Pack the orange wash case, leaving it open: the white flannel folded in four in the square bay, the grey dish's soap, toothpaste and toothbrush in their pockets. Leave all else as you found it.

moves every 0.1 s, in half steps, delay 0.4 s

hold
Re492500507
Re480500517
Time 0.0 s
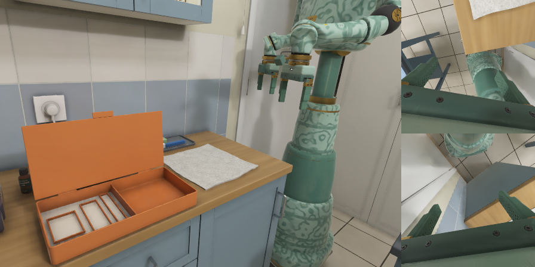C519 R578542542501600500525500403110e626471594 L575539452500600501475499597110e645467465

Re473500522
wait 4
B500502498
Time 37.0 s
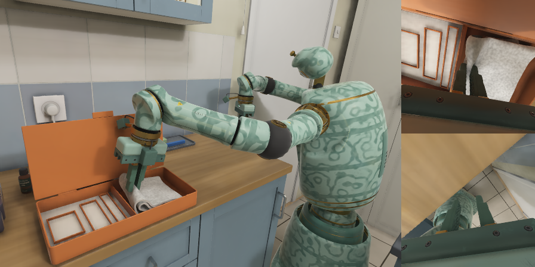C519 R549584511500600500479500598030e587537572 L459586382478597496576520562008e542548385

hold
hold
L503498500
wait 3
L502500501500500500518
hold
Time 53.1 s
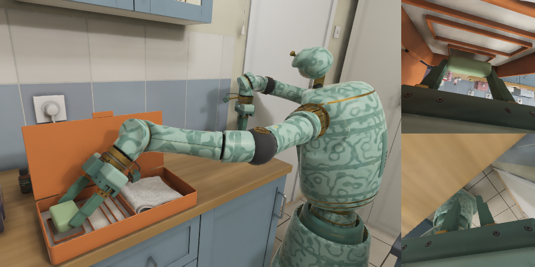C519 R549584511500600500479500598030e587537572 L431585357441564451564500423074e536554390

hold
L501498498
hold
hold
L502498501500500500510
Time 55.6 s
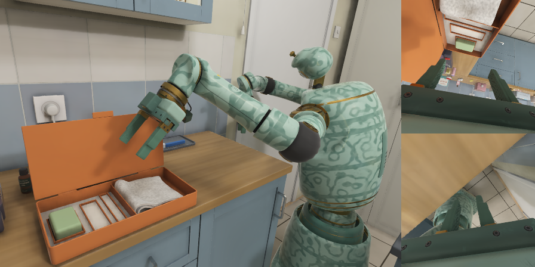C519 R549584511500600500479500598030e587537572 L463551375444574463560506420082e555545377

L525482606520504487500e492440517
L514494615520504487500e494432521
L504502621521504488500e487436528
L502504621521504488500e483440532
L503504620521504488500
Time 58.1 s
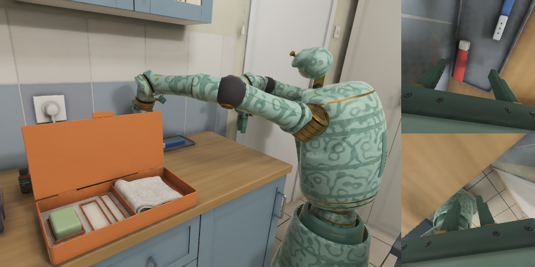C519 R549584511500600500479500598030e587537572 L442580468478594527559535427082e520527424

hold
L500498500500500500460
L503498500500500500460
L503498500500500500460
L501498498500500500485
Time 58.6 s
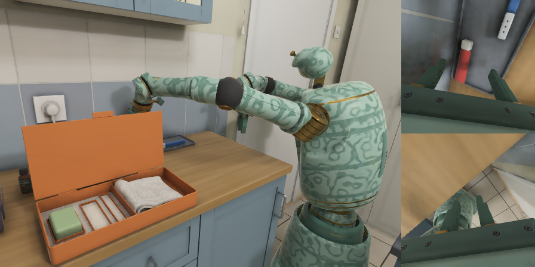C519 R549584511500600500479500598030e587537572 L441581468478593528559535427082e519528425

hold
hold
hold
hold
L496504505
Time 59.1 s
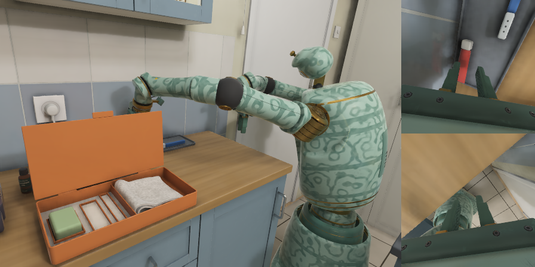C519 R549584511500600500479500598030e587537572 L441581468478594528559535427031e519528425

L484514515502498501500
L477526520e483530532
L480536517500498500500
L487538510
L495530506
L500520503
hold
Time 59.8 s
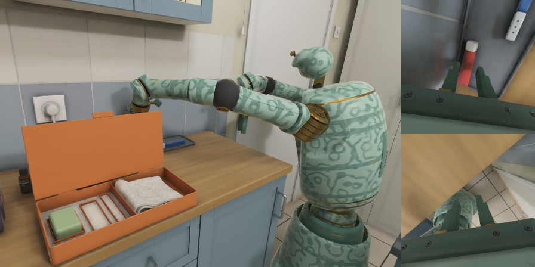C519 R549584511500600500479500598030e587537572 L438584471478593528559536428031e517531429

L500502500
hold
hold
L500502500500500500469
hold
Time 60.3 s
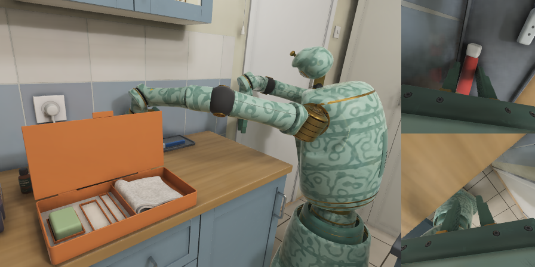C519 R549583511500600500479500598030e587537572 L436591473478593528560536428031e515535432

hold
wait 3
L502478497
L508454493
L525432486499494502500
L544422478499488502500
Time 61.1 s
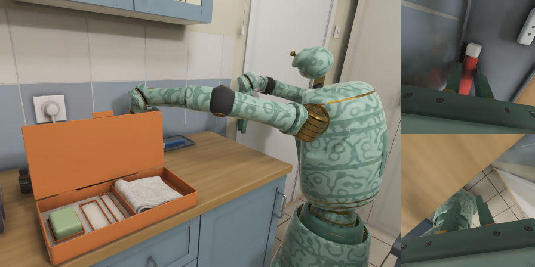C519 R549584511500600500479500598030e587537572 L436591473477593528560536428024e515535432

L562420471500484500500
L572424467500484500500
L576428465500482500500
L579428464501480498500
L579428464500480497500
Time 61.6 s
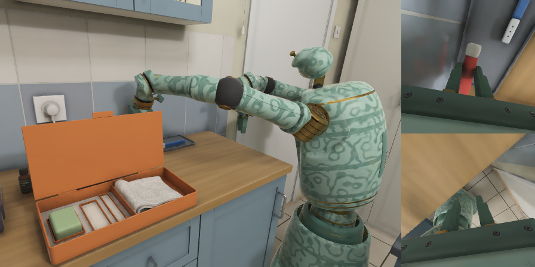C519 R549583511500600500479500598030e587537572 L442576469475593526563536432024e519528425

L578428463498480499500
L576428465498480499500
L576430465498480499500
L574432455498478499500e542494461
L569436442500474500500
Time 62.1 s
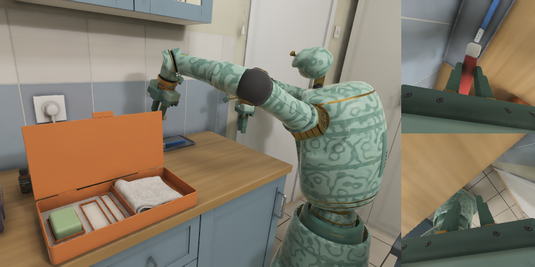C519 R549584511500600500479500598030e587537572 L462558461470593522574538444024e532520405

L556450422500468500500
L541464406498462499500
L523480392497460500500
L511490386499460502500
L508496383499458502500e527536468
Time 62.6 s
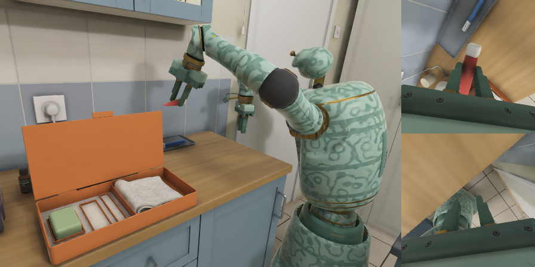C519 R549584511500600500479500598030e587537572 L481540448464592516583539460024e544519393

L508498383497458500500e525530474
L505498384497458500500
L502502384499458502500
L490514387499460502500
L474528395498462503500
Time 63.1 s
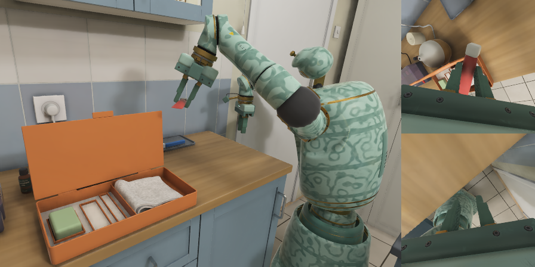C519 R549584511500600500479500598030e587537572 L485537420460591503591541492024e553527382

L454544415496466502500e477540500
L440556433499472502500
L431564446499476502500
L428566453498478503500
L427566458498480503500
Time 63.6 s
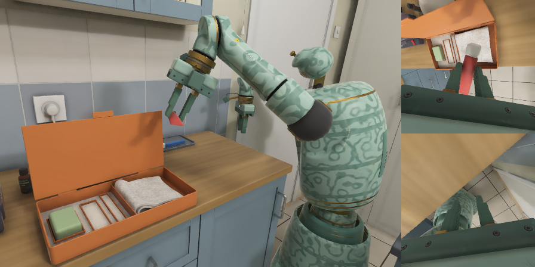C519 R549583511500600500479500598030e587537572 L481541392460591488588542524024e558533378

L425564456498480503500
L425564454498480503500
L426564455498480503500
L430564457498480503500
L436560459498480503500
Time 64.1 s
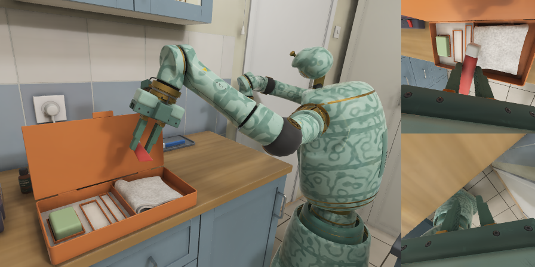C519 R549583511500600500479500598030e587537572 L462559379463591481581542541024e546545382

L450546467496484502500
L465532476496490502500
L482516487
hold
hold
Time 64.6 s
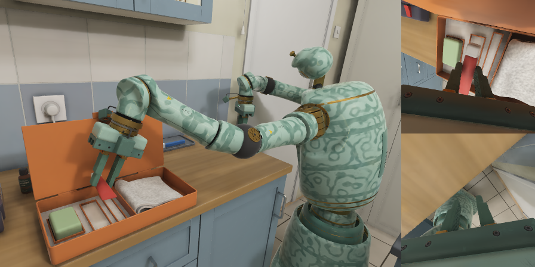C519 R549584511500600500479500598030e587537572 L443576369466591475572542555024e528554398

hold
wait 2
L506512502
L509526504500500497500
L508528503
L505524504
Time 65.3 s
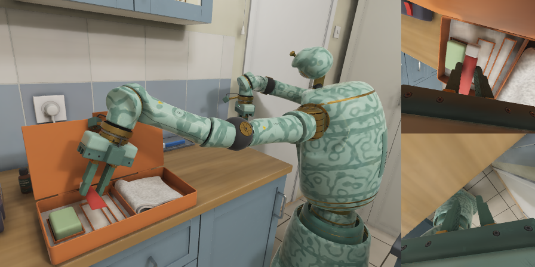C519 R549584511500600500479500598030e587537572 L440579367466590473570543556024e524552405

L504518501
L503516500
L500516500
L500514500
hold
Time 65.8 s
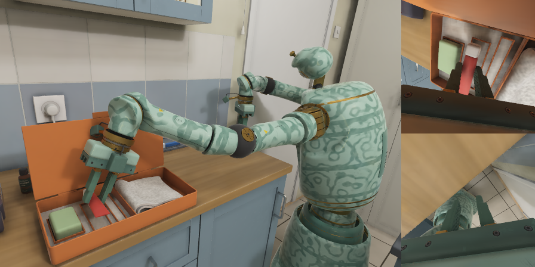C519 R549584511500600500479500598030e587537572 L441585368467590473571543556024e526556402

L503500500
hold
hold
L500500500501500498510
L500500500501500498507
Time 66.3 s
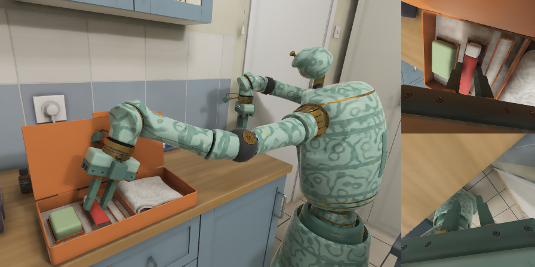C519 R549584511500600500479500598030e587537572 L441589368467590473571543556024e527558400

hold
hold
L503496500
L506480502
L510458507
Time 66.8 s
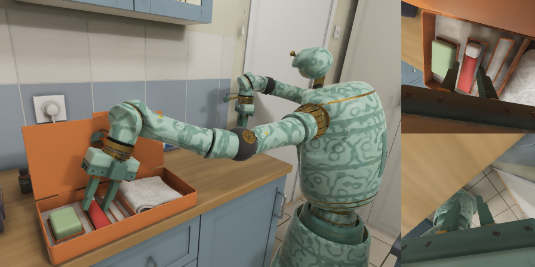C519 R549584511500600500479500598030e587537572 L441589368468591473571542557031e526558401

L513434510499502502500
L519420512499506504500e514480481
L536414519498514509500
L554414525498520513500
L562414534495526516500
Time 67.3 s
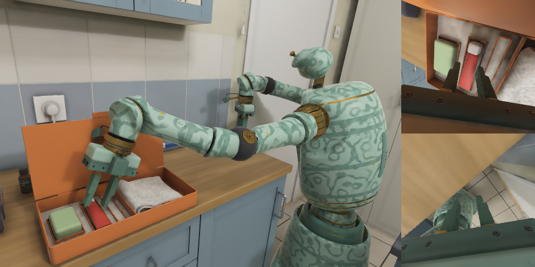C519 R549584511500600500479500598030e587537572 L442585369468591473571542557031e527557401

L566414539496528515500
L569416542499526514500
L566420539502526514500
L566422539500528513500
L564424545498530513500
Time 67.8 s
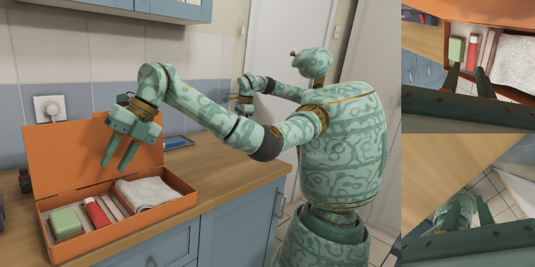C519 R549584511500600500479500598030e587537572 L452563373455586475573551545031e542548385

L560434563497532510500e546490485
L554450581496536505500e529494492
L545470596496538499500e511494498
L537486608494540495500e494492505
L530498613493540492500e481492508
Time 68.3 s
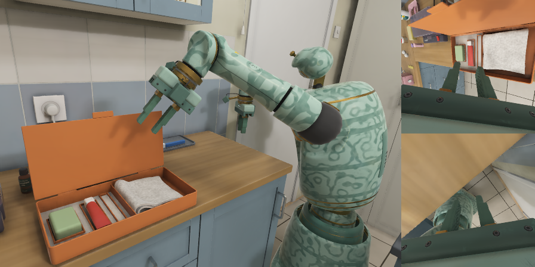C519 R549584511500600500479500598030e587537572 L469541384439578485574563525031e564533375

L530502613494540491500e474490511
L530504613494540491500e468488516
L529504614493540492500e463486520
L528506616494540491500e460482523
L525512616496540489500
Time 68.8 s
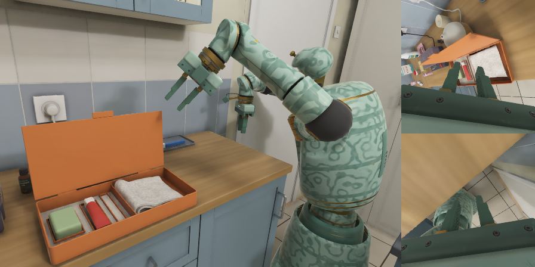C519 R549584511500600500479500598030e587537572 L481533409436577502577564495031e566531375

L514530611497538488500
L500548603499538484500
L486564589503534480500
L475576576504530478500
L468582569505528476500
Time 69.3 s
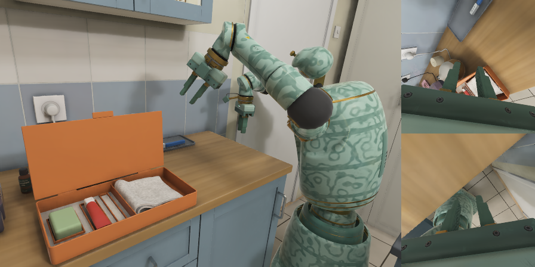C519 R549583511500600500479500598030e587537572 L489535439446583517575556464031e557526380

L466584565505526476500
L466586562507524478500
L466584559507524478500
L467582558506524479500
L468578556504522481500
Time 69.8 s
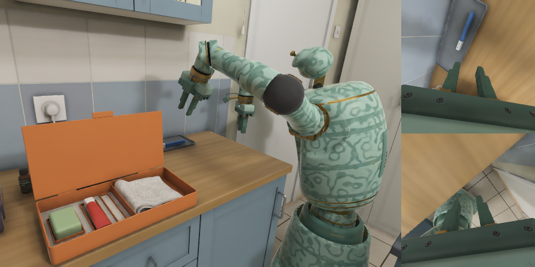C519 R549584511500600500479500598030e587537572 L485553461469591529570542442031e545521391

L474562545505516484500
L480544533504512488500
L490522517
hold
hold
